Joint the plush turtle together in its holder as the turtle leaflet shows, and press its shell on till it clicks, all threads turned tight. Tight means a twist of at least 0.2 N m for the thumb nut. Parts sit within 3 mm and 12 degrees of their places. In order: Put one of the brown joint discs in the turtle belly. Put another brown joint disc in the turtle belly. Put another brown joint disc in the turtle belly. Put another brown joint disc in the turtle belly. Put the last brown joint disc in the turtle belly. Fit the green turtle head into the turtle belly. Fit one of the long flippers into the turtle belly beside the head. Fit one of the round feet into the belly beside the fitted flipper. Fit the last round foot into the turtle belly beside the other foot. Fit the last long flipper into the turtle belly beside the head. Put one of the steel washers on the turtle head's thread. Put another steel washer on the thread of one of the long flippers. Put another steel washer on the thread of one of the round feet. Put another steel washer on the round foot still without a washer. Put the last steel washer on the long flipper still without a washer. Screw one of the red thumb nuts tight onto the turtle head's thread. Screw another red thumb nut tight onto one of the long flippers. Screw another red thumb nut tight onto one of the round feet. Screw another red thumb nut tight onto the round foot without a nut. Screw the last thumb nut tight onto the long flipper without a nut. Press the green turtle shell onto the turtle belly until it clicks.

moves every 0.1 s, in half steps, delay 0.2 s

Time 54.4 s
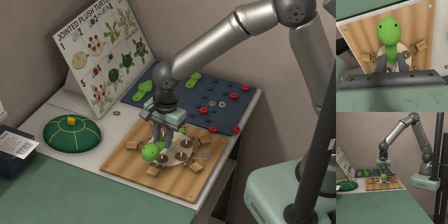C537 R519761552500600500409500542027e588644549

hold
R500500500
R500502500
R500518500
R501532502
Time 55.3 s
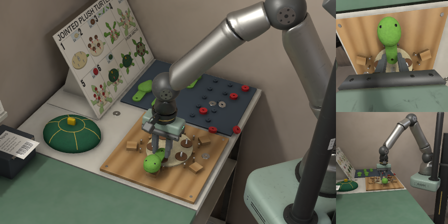C537 R519768552500600500409500541027e584646550

hold
hold
R500508500
R498516501500502500500e489506493
R498516501500508500500
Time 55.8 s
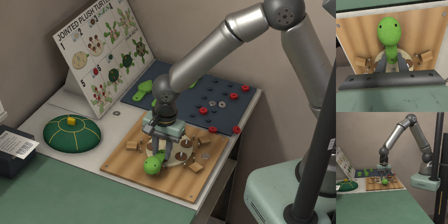C537 R519768552500600500409500541027e584646551

R500512500500512500510
R501508502500510500500
hold
R500500500
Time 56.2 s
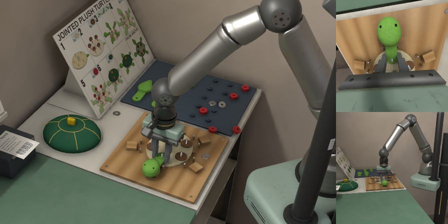C537 R519771552500600500411500546037e582648549

hold
hold
R500474500500500500505
R501448502
R501430515500498500500
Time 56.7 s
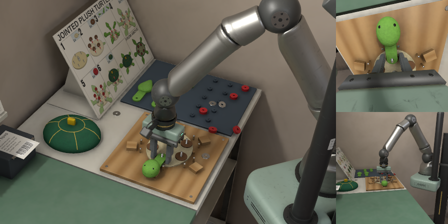C537 R518769552500600500412500547042e583647549

R497428533
R496452561500498500500
R495486587500496500500
R494506598
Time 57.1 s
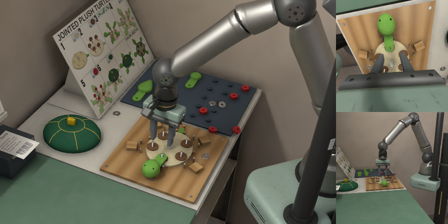C537 R518755560499600500411499546042e590643551

R494510598500498500500
R495510599
R495510599502498499500
R495510599502496499500
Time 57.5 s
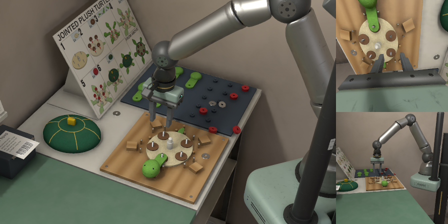C537 R517757582500600500410500544042e588646560

R495510599e483526542
R495510599500498500500e483528542
R494510598
R494512598500498500500
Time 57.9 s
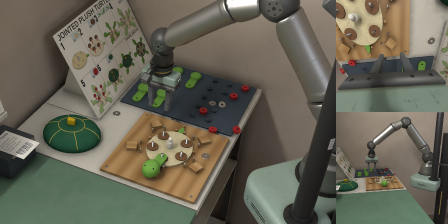C537 R515759606500600500409500542042e584652570

R494516591
R497528563501498502500
R499538532
R500526511
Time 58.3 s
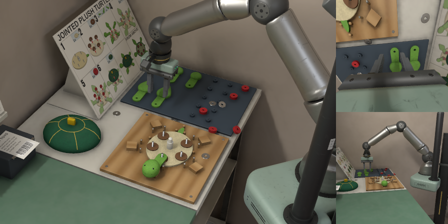C537 R515763622500600499409500540042e581660580

hold
hold
hold
R498520501
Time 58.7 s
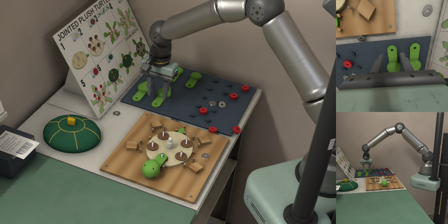C537 R515767624500600500408500540042e580661582

R501538502500498500500
R501542502
R500532500
R499518498
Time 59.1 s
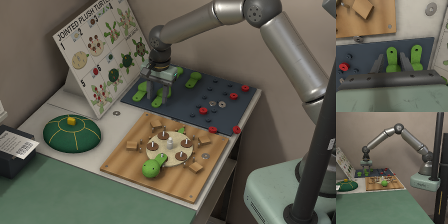C537 R515774624500600500408500540042e578664584

hold
hold
R500500500500500500460
R500500500500500500460
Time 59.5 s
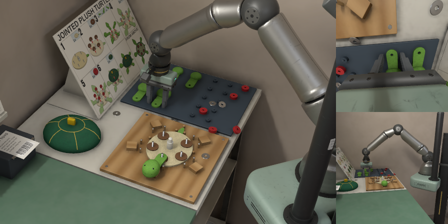C537 R515775624500600500408500540042e578665584

R500500500500500500470
hold
hold
hold
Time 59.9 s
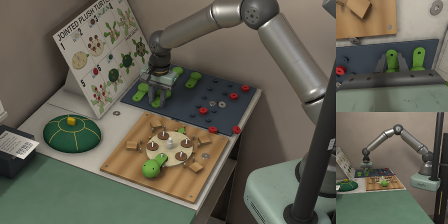C537 R515775624500600500408500540027e578665584

hold
hold
R500474500
R500448500500506500500
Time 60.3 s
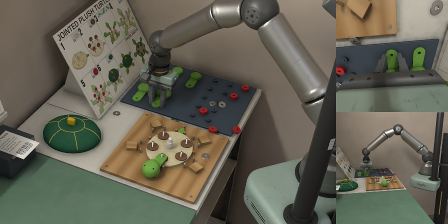C537 R515775624500600500408500540027e578665584

R504426488500530500500
R508422474500556500500
R516442443500566500500
R523472420499568498500e513454430
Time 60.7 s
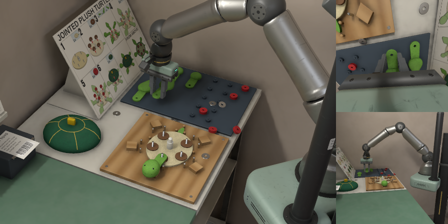C537 R516759620499600500423499564027e582658578

R527488408499568498500
R528494405500568500500
R530496405500568500500
R527496403499568498500
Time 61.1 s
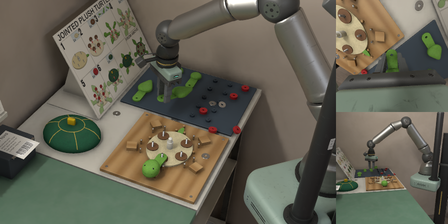C537 R521757602499600501460499592027e586648563

R528498405499568498500
R528498405500568500500
R528496405498568501500
R528496405498568501500
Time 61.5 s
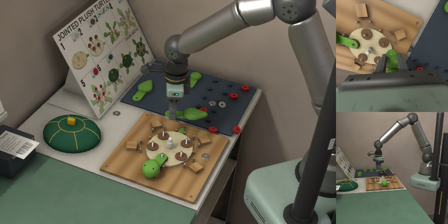C537 R527756581500600501511499599027e592642550

R528500405499568498500
R526504410499566498500
R519520438500552500500
R510534469498536501500
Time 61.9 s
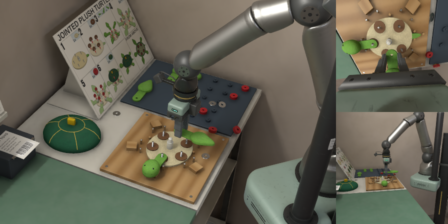C537 R533756560500600501559499581027e599638540

R502526489498520501500
hold
hold
R500500500
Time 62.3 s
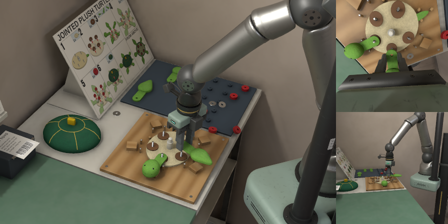C537 R535761556500600500572500570027e597638539

R500502500
R500518500
R498534501
R498532501500498500500
R500522500
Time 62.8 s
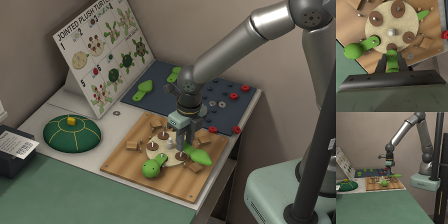C537 R534765556500600500572500570027e594640539

R500512500
hold
hold
hold
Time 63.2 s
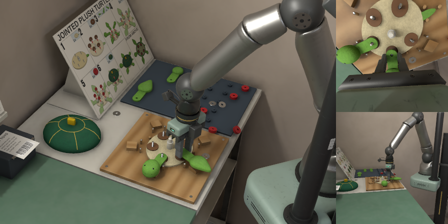C537 R534768556500600500571500570027e592641540

R500506500
R500514500
R500516500500506500500
R500512500500510500510
R500508500
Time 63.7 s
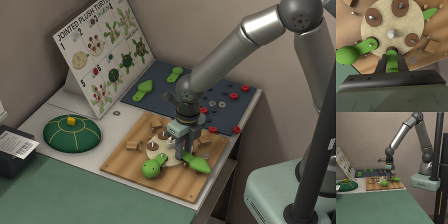C537 R534770556500600500572500569027e590642540

hold
hold
hold
hold
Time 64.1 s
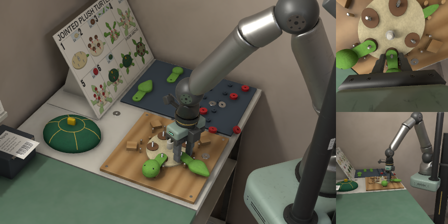C537 R534771556500600500574500567037e589642540

R500474500500500500505
R499446503500504500500
R502430518500514500500
R503430539499524498500
R505456568500530500500e519494506
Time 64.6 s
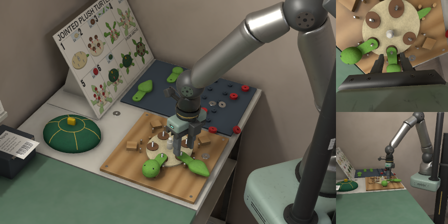C537 R535759559500600500579500562042e596639539

R509490590500532500500
R510506600499532498500
R511508602500532500500
R508508601502530499500
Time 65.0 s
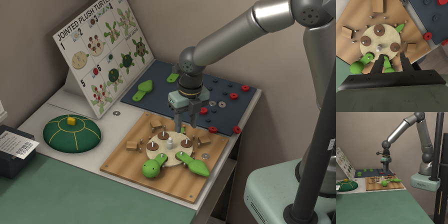C537 R536756576500600500590500543042e597639543

R508508601502530499500
R508510601500532500500
R510510600500532500500
R511508602501530502500
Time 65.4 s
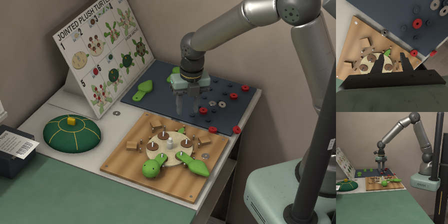C537 R538758598500600500598500521042e590643551

R510508600501530502500
R510508600502532499500
R508508601502532499500
R510508600500530500500
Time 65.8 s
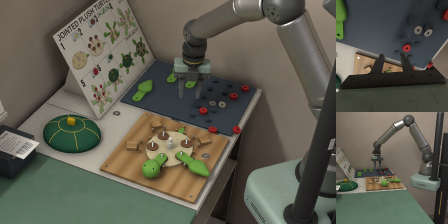C537 R540760620500600500600500497042e584649561

R510508600500530500500
R508508601502530499500e474546552
R508510595503530501500e476548551
R506522570501524502500
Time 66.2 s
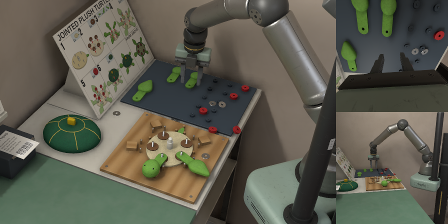C537 R542762646501600500596499471042e578658573

R504530541501516502500
R502522516500508500500
hold
hold
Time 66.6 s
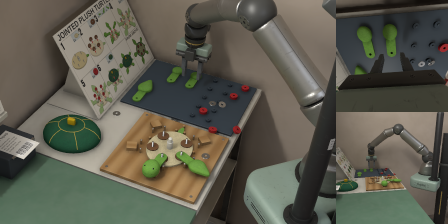C537 R543767654500600499592499461042e575665581

hold
R499520503
R499538503
R499540503
R500530500
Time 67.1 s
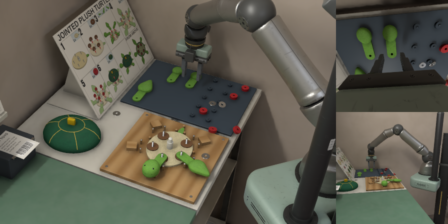C537 R543769654500600500592500461042e574667582

R500518500
hold
hold
R500500500500500500460
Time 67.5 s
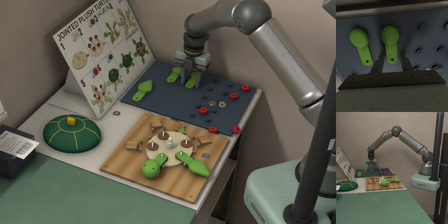C537 R543775654500600500592500461042e573669583

R500500500500500500460
R500500500500500500470
hold
hold
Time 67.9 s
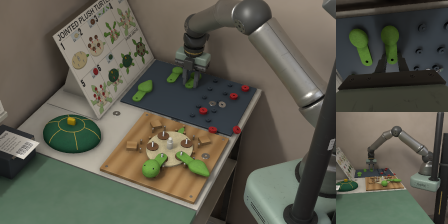C537 R543775654500600500592500461027e573669583

hold
R500472500500502500500
R500446494500504500500
R498438465500512500500
R497450431500522500500
R495466408500526500500
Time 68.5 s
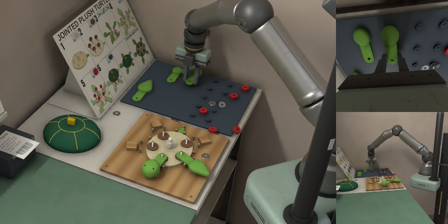C537 R543767653500600500591500458027e575664578

R496480399500528500500
R494486394499528498500
R494486394499526498500e513464423
R494488394500526500500e518466424
